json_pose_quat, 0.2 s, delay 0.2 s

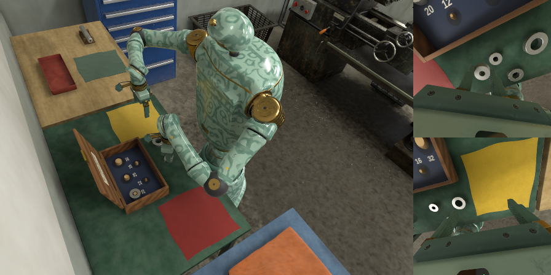R 366 -228 166, -1 0 -100, 1 -100 0, 110. L 356 39 96, -2 0 -100, -60 -80 1, 33. Base. Camera 672 665 1077, -40 -50 -77, -84 53 10
{"right": {"position": [0.366, -0.228, 0.166], "rotation": [0.000, 1.000, 0.004, -0.003], "gripper": 0.110}, "left": {"position": [0.356, 0.039, 0.096], "rotation": [0.003, 0.949, -0.314, -0.008], "gripper": 0.033}, "base": [0.000, 0.000, 0.000]}

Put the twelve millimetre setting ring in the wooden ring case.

{"left": {"position": [0.414, 0.047, 0.097], "rotation": [0.003, 0.985, -0.172, -0.005], "gripper": 0.024}}
